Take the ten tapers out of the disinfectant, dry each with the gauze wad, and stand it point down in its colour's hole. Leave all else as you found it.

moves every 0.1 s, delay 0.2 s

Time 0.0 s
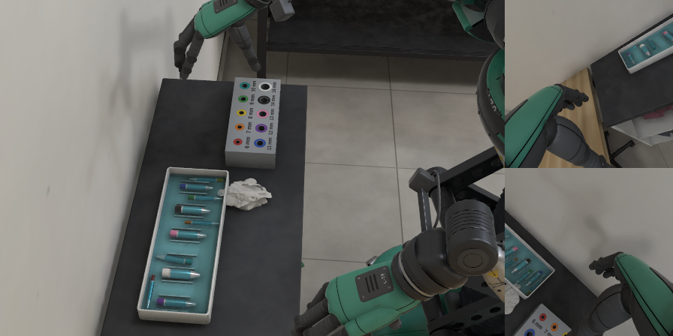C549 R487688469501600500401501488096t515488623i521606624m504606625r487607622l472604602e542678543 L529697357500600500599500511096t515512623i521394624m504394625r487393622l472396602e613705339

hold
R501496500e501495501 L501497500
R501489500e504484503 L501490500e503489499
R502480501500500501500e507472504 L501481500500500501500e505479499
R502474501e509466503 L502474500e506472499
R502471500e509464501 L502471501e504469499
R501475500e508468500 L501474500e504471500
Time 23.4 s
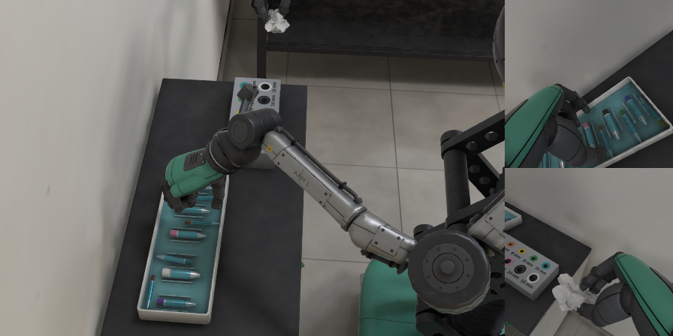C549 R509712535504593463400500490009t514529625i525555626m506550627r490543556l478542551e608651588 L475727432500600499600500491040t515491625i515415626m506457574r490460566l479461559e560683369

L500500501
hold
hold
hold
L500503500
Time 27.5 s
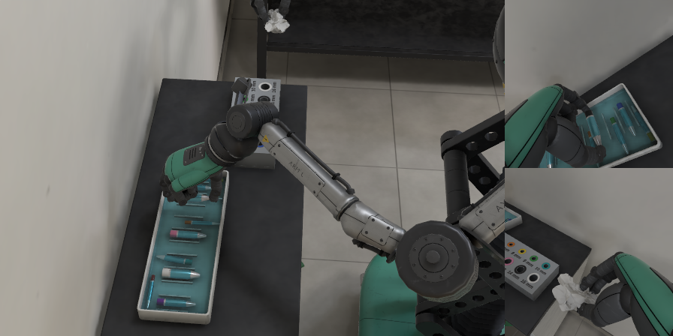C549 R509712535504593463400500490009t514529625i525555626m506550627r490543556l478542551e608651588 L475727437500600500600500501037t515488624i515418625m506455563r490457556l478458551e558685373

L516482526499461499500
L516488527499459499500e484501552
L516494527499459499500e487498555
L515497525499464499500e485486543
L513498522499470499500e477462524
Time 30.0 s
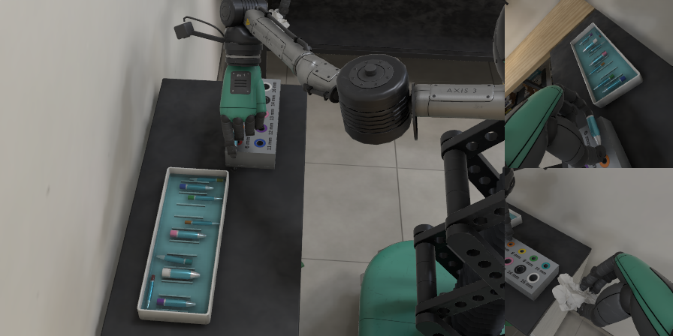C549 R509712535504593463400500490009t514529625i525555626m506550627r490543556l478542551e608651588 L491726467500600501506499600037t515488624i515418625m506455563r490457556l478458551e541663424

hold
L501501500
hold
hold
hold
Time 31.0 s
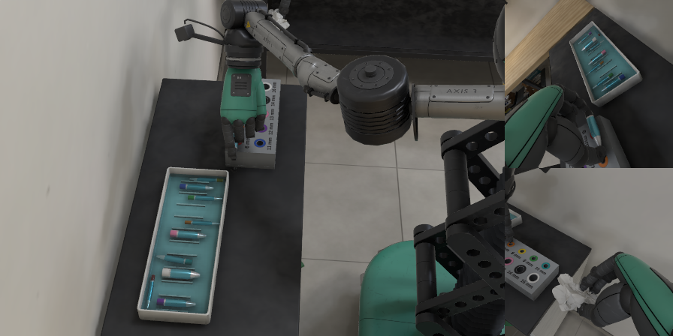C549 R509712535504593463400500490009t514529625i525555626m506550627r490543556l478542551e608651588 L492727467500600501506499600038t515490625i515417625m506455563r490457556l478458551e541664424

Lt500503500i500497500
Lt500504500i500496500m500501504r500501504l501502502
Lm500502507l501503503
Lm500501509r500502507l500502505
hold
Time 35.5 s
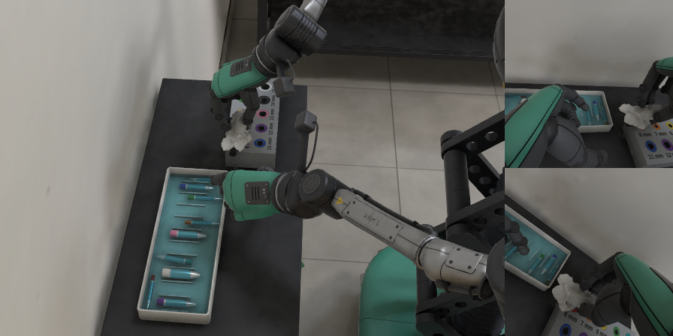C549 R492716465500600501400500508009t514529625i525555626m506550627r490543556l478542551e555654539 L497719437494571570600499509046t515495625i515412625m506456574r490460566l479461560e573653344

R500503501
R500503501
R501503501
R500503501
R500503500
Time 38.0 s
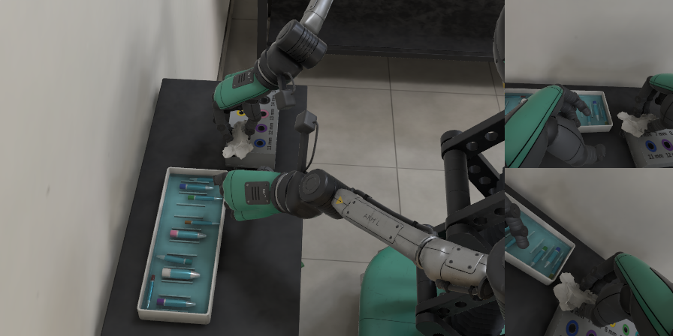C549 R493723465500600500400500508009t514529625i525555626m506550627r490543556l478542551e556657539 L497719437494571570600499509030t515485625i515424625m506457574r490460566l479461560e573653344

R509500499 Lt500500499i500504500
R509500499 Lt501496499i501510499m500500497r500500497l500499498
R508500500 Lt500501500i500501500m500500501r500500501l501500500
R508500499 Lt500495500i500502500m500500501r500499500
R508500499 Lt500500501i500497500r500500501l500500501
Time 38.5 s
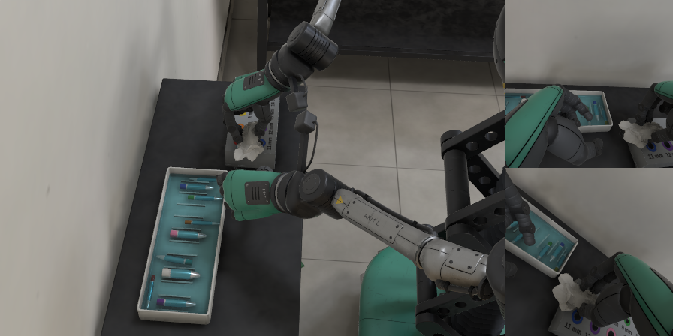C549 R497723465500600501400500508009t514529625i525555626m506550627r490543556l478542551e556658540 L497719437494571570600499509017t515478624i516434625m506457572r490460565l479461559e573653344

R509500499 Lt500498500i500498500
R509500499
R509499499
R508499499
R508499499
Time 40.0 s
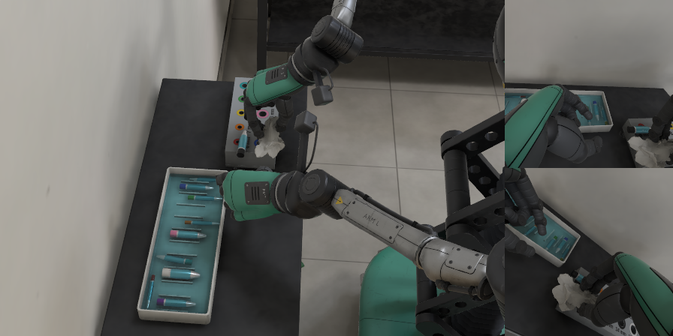C549 R506719464500600501400500508009t514529625i525555626m506550627r490543556l478542551e557656543 L497719437494571570600499509017t515475624i516431625m506457574r490460566l478461559e573653344

R501487532496498500500 L512503532500507500500
R502489542494497500500 L515505539500509501500
R503491549492496500500t503520494m499489494 L515507537500508500500
R503493552492496500500t502518495m500490495 L513508531500507500500
R502494552492497500500 L509507522500505500500e488504510
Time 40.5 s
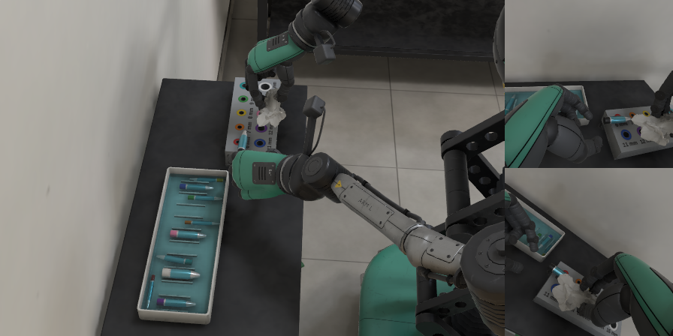C549 R507713479500600494400500504009t514529625i525555626m506550627r490543556l478542551e564653557 L502721451501571571600500498017t515475624i516431625m506457574r490460566l478461559e568655348

R502494551492497500500t503520494m500489494 L506505514500503501500
R502496552492496500500t503518495m498490495
R503498552492496500500 L502501502500501500500
R502501552492496500500t503520494m499489494
R502502552492496500500t503518495
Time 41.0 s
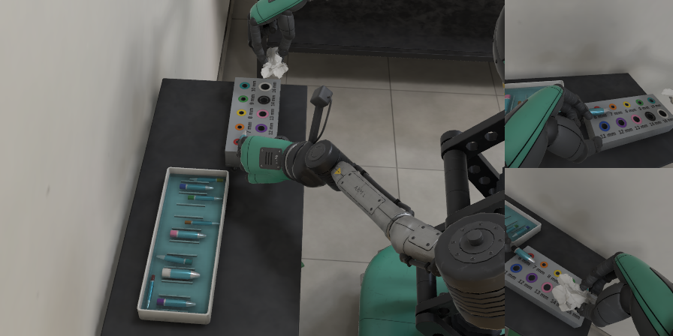C549 R508711505501598479400500497009t514529625i525555626m507551627r490543556l478542551e586651579 L506723459505571571600501492017t515475624i516431625m506457574r490460566l478461559e562658352

R502502551492497499500
R502502548493497499500
R501502538494497500500t503520494
R501501526496498500500t503518495
R500500513
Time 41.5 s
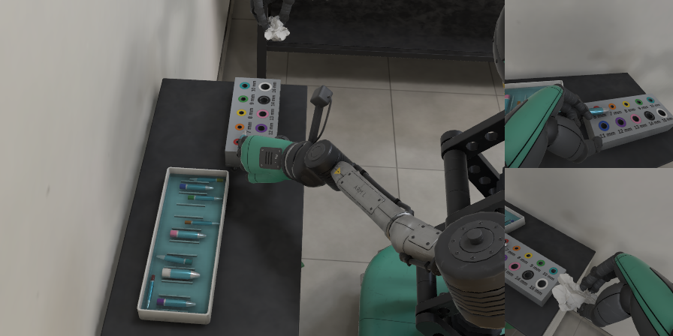C549 R509711530503594465400500491009t514529625i525555626m508551627r490543556l478542551e605651587 L506723459506571570600500492017t515475624i516431625m506457574r490460566l478461559e562658352

hold
hold
hold
hold
hold
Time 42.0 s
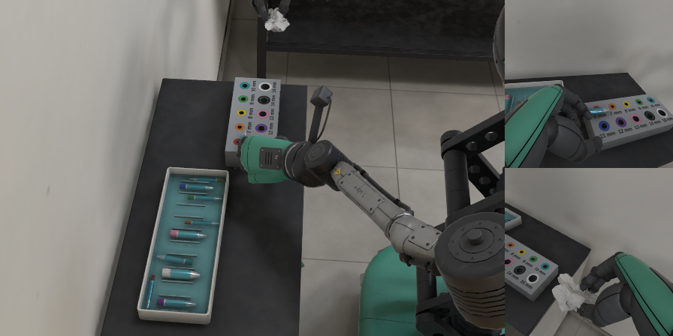C549 R509711535503593463400500490009t513529625i525555626m508551627r490543556l478542551e608651588 L506724459506571570600500492017t515475624i516431625m506457574r490460566l478461559e562658352

hold
R501500499
hold
hold
hold
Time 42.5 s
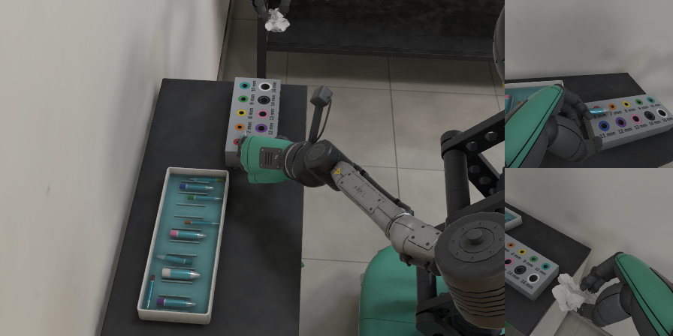C549 R509712535503593463400500490009t513529625i525555626m508551627r490543556l478542551e608651588 L506724459506571570600500492017t515475624i516431625m506457574r490460566l478461559e562658352

R499500493501500500500 L496495489500497500500
R497500484503501500500 L492491477500495500500
R494499469505502500500e480496495 L488488463500492500500
R492499458507503501500 L486490456500490500500
R490499450509504501500t503520494 L486494458500490500500
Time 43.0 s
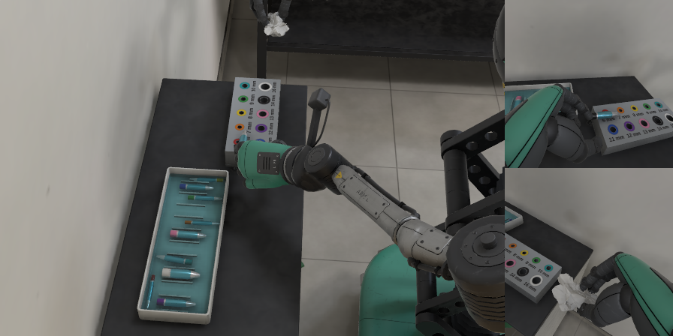C549 R508712531503594466400500491009t513529625i525555626m508550627r490543556l478542551e607651587 L504721453502571570600500497017t515475624i516431625m506457574r490460566l478461560e565656350

R490500447509504501500t503518495 L489498468500493500500
R489500447509505500500t503520494 L494500483500496500500
R489500447510505500500t503518495
R489502447510505500500
R489503447509504500500
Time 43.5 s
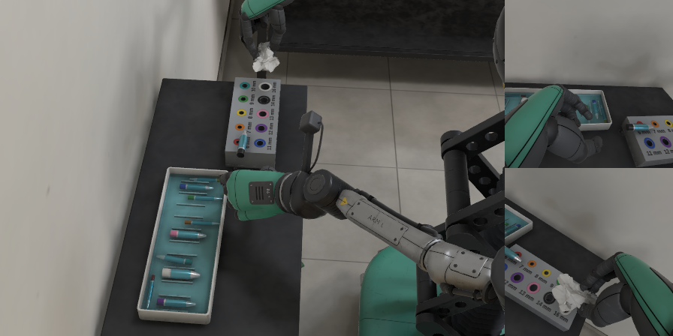C549 R503712505501598481400500498009t513529625i525555626m508551627r490543556l478542551e587651580 L498719437493571570600500509017t515475624i516431625m506457574r490460566l478461559e574654343

R490505449509504500500
R491506454509504500500
R494505465507503500500
R496504477504502500500
R498502489
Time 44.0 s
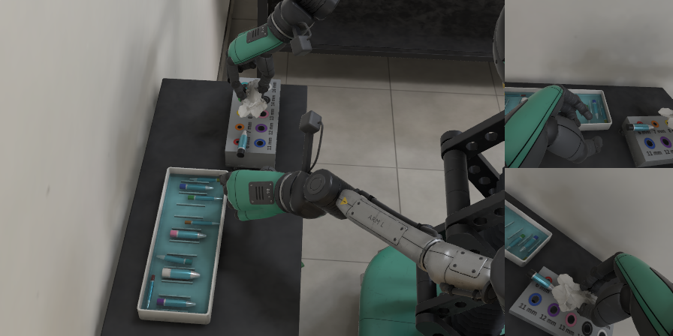C549 R498715480500600497400500506009t513529625i525555626m508551627r490543556l478542551e564653558 L498719437493571570600500509017t515475624i516431625m506457574r490460566l478461559e574654343

hold
hold
hold
R497500486
R494501473501500500500
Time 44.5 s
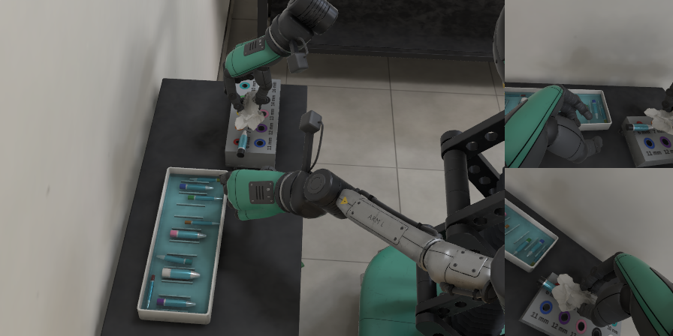C549 R497715476500600499400500507009t513529625i525554626m508551627r490543556l478542551e560653551 L498719437493571570600500509017t515475624i516431625m506457574r490460566l478461559e574654343

R495506470t503520494
R497512478t503518495
R499514487
R499511494
R500509498
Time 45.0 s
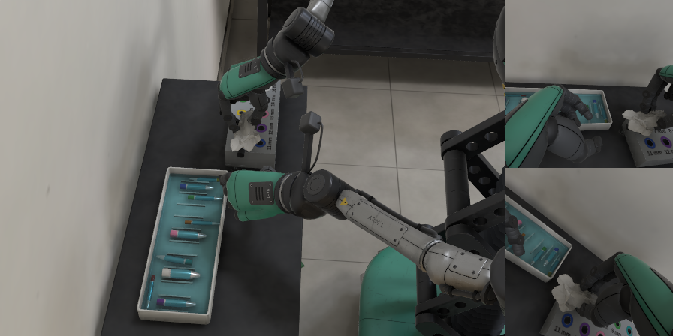C549 R495719465501600501400500507009t513529625i525554626m508551627r490543556l478542551e556655542 L498719437493571570600500509017t515475624i516431625m506457574r490460566l478461559e574654343

R500508501
R501507502
R502506503
R505503501
R507501500
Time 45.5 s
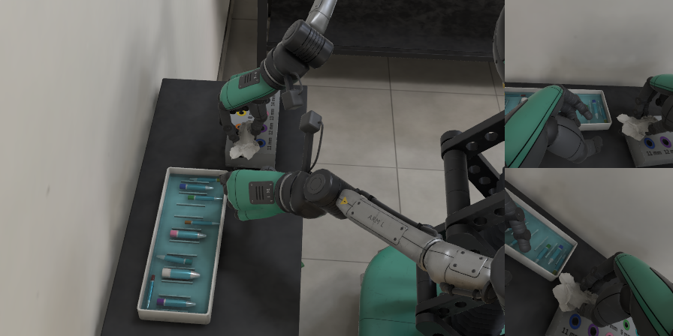C549 R495723465500600500400500507009t513528625i525554626m508550627r490543556l478542551e556657540 L498719437493571570600500509017t515475624i516431625m506457574r490460566l478461560e574654343

R508501499t503522494i497491497m497489494
R508501499t503519495i498493497m497490495
R508501499t503521494i497491497m498489494
R508500499t504524492i497490496m499487493
R505497500t504527491i497488495m499486492
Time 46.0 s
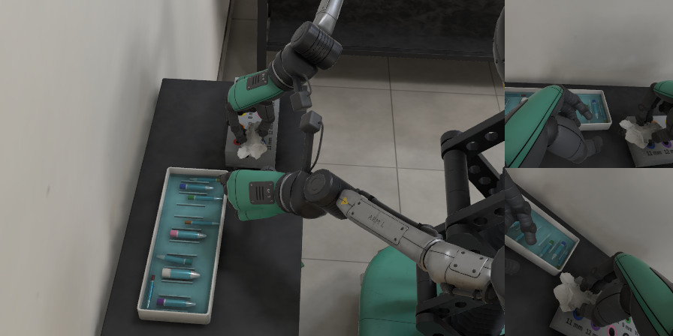C549 R499723465500600500400500507009t513528625i524554626m506550627r490543556l478542551e556657541 L498719437493571570600500509017t515475624i516431625m506457574r490460566l478461560e574654343

R502493500t504525492i498490496m498487493
R500491500t503518495i499493497m499490495
R500492500
R501491502
R501489506
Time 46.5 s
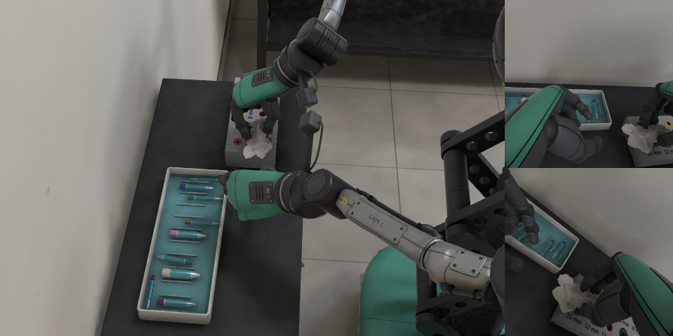C549 R500721465500600500400500507008t513529625i524554626m506550627r490543556l478542551e556656542 L498719437493571570600500509017t515475624i516431625m506457574r490460566l478461559e574654343

R500487515
R499488522
R498492527
R498497526
R498499517
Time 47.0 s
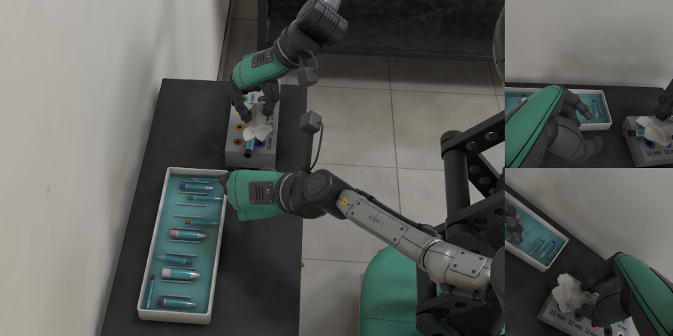C549 R500716471500600500400500507009t513528625i524554626m509550627r490543556l478542551e558653547 L498719437493571570600500509017t515475624i516431625m506457574r490460566l478461559e574654343

hold
hold
hold
hold
hold
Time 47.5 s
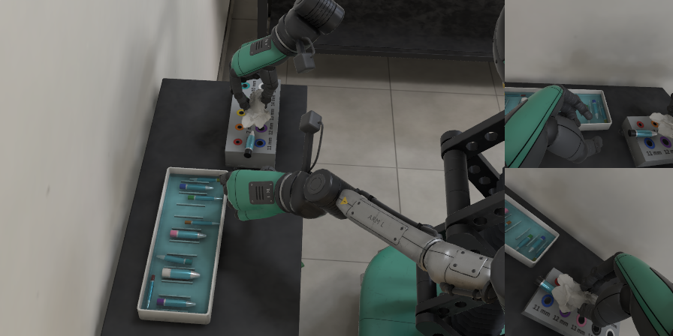C549 R500715477500600500400500507009t513528625i524554626m509550627r490543556l478542551e561653552 L498719437493571570600500509017t515475624i516431625m506457574r490460566l478461559e574654343

R500500501
hold
hold
hold
R498499485
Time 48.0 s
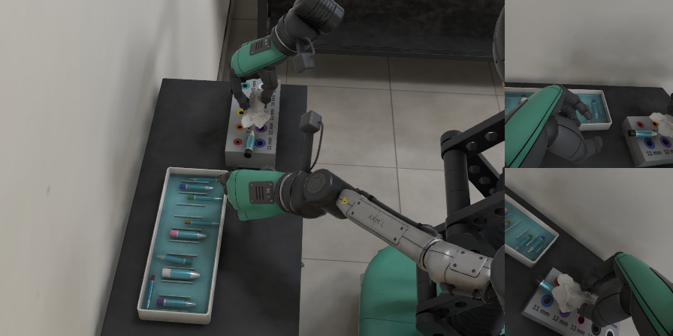C549 R500715477500600500400500507009t513528625i524554626m509550627r490543556l478542551e561653552 L498719437493571570600500509017t515475624i516431625m506457574r490460566l478461559e574654343

R496500471
R496505468t504520494
R497511476500501500500t504519495
R499513485
R500512492
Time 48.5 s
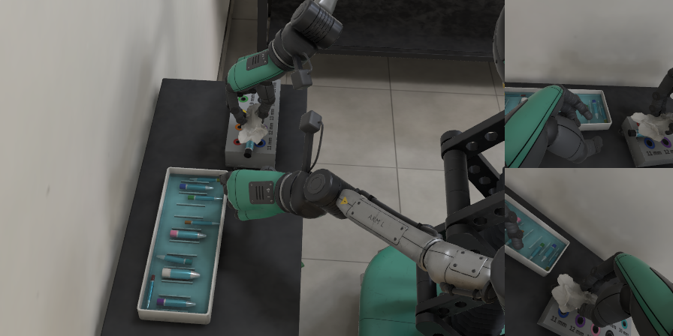C549 R498717467500600500400500507009t513528625i524554626m509550627r490543556l478542551e557653545 L498719437493571570600500509017t515475624i516431625m506457574r490460566l478461559e574654343

R500510498
R501509501
R501508502
R502506502
R505503501t503519495
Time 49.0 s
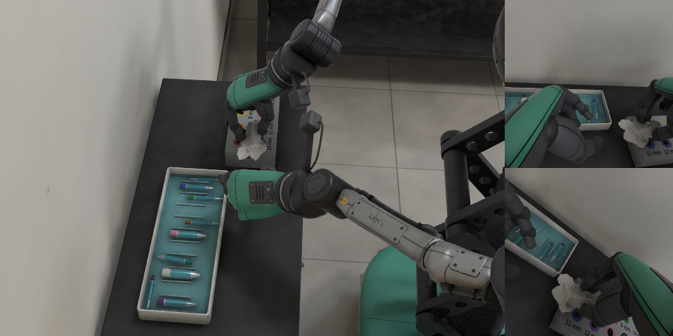C549 R498722464500600500400500508009t513528625i524554625m509550627r490543556l478542551e556657540 L498719437493571570600500509017t515475624i516431625m506457574r490460566l478461559e574654343

R507501500
R508501500t504522494i498492497m496489494
R508501500t504525492i497491496m496487493
R508500499t503519495i498493498m498490495
R507499499t504521494i498492497m500489494
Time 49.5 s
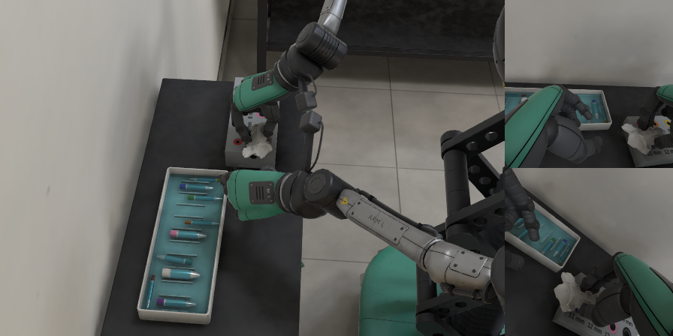C549 R501724465500600500400500508008t513528625i524554625m506550627r490543556l478542551e556657541 L498719437493571570600500509017t515475624i516431625m506457574r490460566l478461560e574654343

R505496500t503519494i499492497m498490494
R502493500t503519495i499492497
R500492500m497490495
R500492500
R501491502
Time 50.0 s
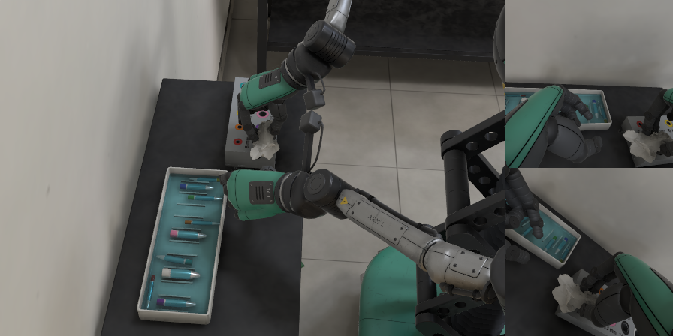C549 R503722464500600500400500508009t513528625i525554626m507550627r490543556l478542551e557657542 L498719437493571570600500509017t515475624i516431625m506457574r490460566l478461560e574654343

R501489506
R501488514
R500488522
R500492526
R500496525
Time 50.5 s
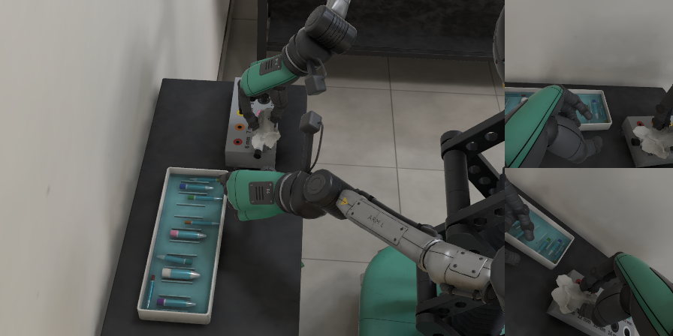C549 R504717468500600500400500508009t512528625i525554626m508551627r490543556l478542551e557654545 L498719437493571570600500509017t515475624i516431625m506457574r490460566l478461559e574654343

R500499517
hold
hold
hold
hold
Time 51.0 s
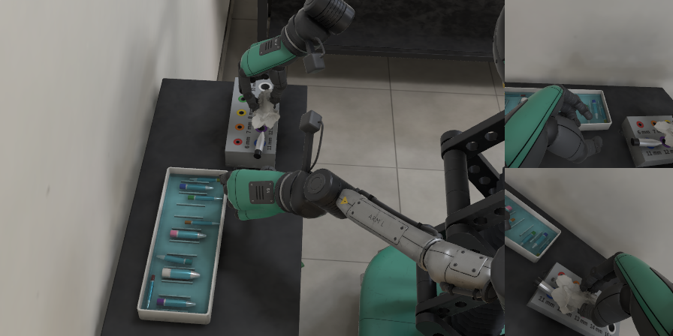C549 R504715477500600500400500508009t512528625i525554626m508551627r490543556l478542551e561652553 L498719437493571570600500509017t515475624i516431625m506457574r490460566l478461559e574654343

R501499512498499501500 L502500509500504500500
R502498526495498501500 L503501520500507500500e486496508
R504498542492496500500t504520494m497489494 L505503533500512499500
R505497553490495500500t504519495 L506504540500514500500
R505496559490495500500t504520494 L507506538500514500500
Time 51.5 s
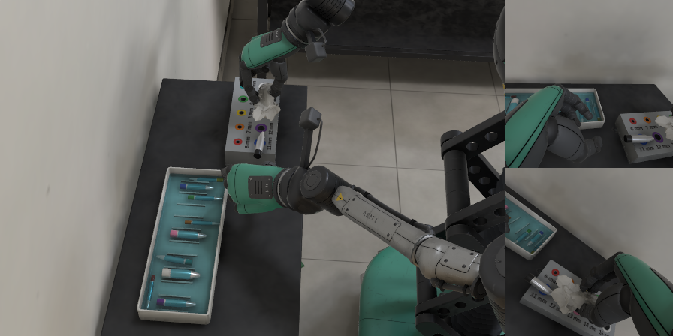C549 R504715483499600496400500506009t512528625i525554626m508551627r490543556l478542551e565652559 L499720442498571571600500503017t515475624i516431625m506457574r490460566l478461559e571653345

R506496559490495500500t505523493i497491496m498487493 L507508531500511500500
R506496557490495500500t505526492i496490496m498486492 L504506521500508500500
R506497557489495500500t505528490i496488495m498485491 L503505513500505500500
R505497558489495499500t506531488i497487494m498484490 L501501507500503500500
R505497556490496499500t505528490i498488495m498485491
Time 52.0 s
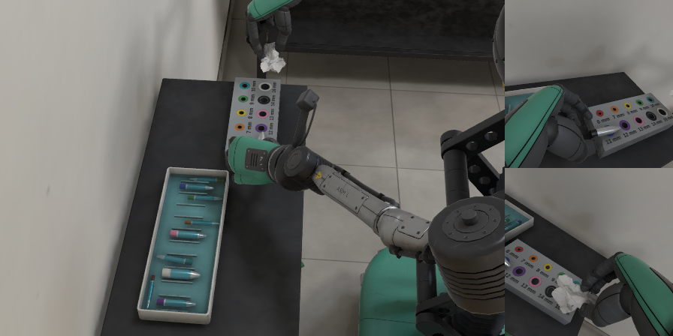C549 R507713512501597478400500497008t512529625i523553626m506550627r490543556l478542551e589651581 L502723458513571569598500482017t515475624i516431625m506457574r490460566l478461560e560653354

R503497547492496500500t506530489i497488495m498484491
R502498534494497500500t505522493i497492497m498487493 L500500499
R501498518t505519495i498493498m498489494
Rt505517495i498493497
Ri498492497
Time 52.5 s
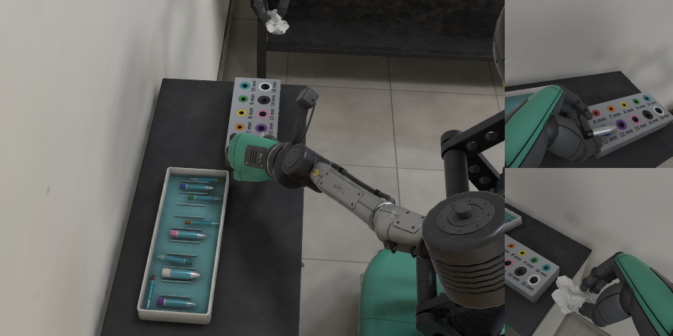C549 R508712535503593463400499490007t512530625i524554626m504551627r490543556l478542551e607650588 L503723459514571569598499481017t515475624i516431625m506457574r490460566l478461560e558652355

hold
hold
hold
L500503500
L500506499
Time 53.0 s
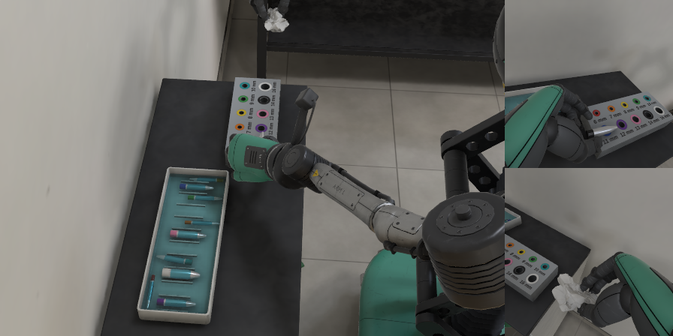C549 R508712535503593463400500490009t513529625i524554626m506550627r490543556l478542551e608650588 L503723459514571569598499481017t515475624i516431625m506457574r490460566l478461560e558652355

L500508499
L500508499
L500507500
L501506500
L500504500501500501500
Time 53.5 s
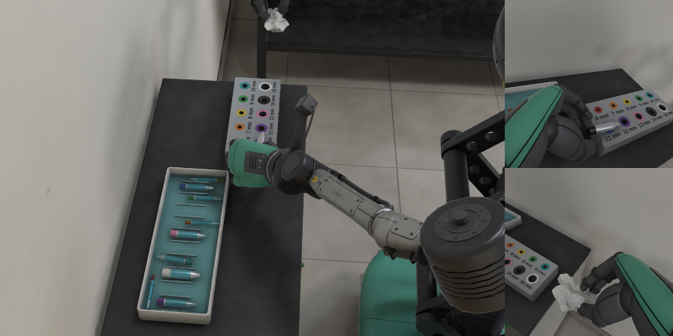C549 R508712535503593463400500490009t513529625i524554626m506550627r490543556l478542551e608650588 L503727459514571569598499481017t515475624i516431625m506457574r490460566l478461559e558655355

L500503500
L500502500500500500500
hold
hold
hold
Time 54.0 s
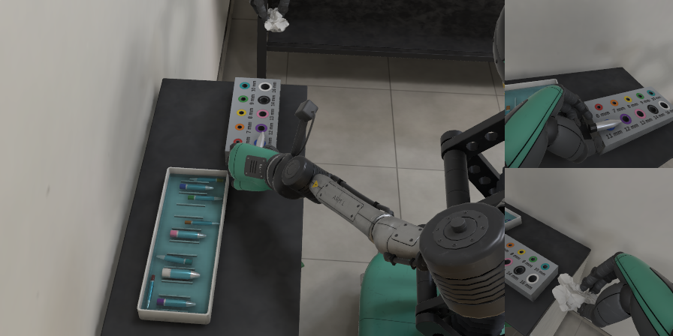C549 R508711535503593463400500490009t513529625i524554626m506550627r490543556l478542551e608650588 L503729459514571569598500480017t515475624i516431625m506457574r490460566l478461559e559657356

Lt500496500i500504500
hold
Lt500496500
Lt500496500i500504500
Lt500496500i500504500
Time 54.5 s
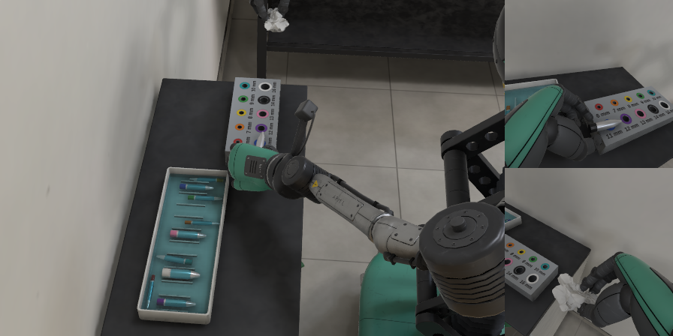C549 R508712535503593463400500490009t513529625i524554626m506550627r490543556l478542551e608650588 L503729459514571569598500481012t515472624i516434625m506457574r490460566l478461560e559657356

Li500504500
Lt500496500i500504500
Li500504500
Lt499496500i500505500
Lt500498499i500502499
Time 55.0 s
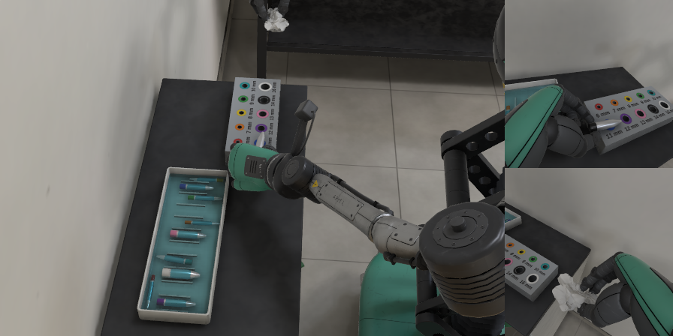C549 R508712535503593463400500490009t513529625i524554626m506550627r490543556l478542551e608650588 L503729459514571569598500481005t516467624i516439625m506457574r490460566l478461559e559657356

Lt500492497i501508497m500500498r500500499l500500499
Lt501485495i502514495m500500497r500500497l501500497
Lt502484494i503515494m500500497
Li503515494m500500497r500500497l501499497
Lt502484494i503515494m500500497r500500497l501500498
